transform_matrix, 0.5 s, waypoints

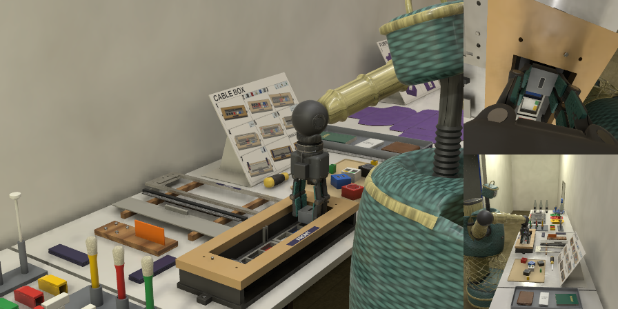R 501 -104 66, -1 -1 -100, -96 -27 1, 44. Base. Camera -620 964 698, 77 -57 -30, -60 -80 -2
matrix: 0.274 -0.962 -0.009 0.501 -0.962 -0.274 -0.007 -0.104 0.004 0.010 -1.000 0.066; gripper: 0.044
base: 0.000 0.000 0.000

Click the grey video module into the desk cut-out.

matrix: 0.274 -0.962 -0.009 0.504 -0.962 -0.274 -0.007 -0.108 0.004 0.010 -1.000 0.055; gripper: 0.034
